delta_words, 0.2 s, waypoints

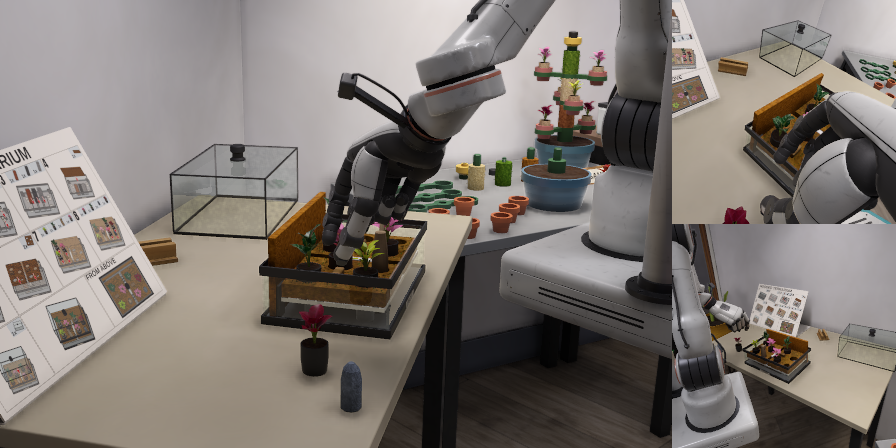R 7 362 1082, -36 93 -5, -13 0 99, 15, tips 21 34 176, 30 99 178, 8 41 121, -13 48 93, -28 49 85. Base. Camera 526, 0 30 95, 100 0 0

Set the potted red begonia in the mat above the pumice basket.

R down 26 near 28 tipnear 1 ccw 3 tipleft 2 close 1t500500500m500501496r500500499l501501500 B500500500
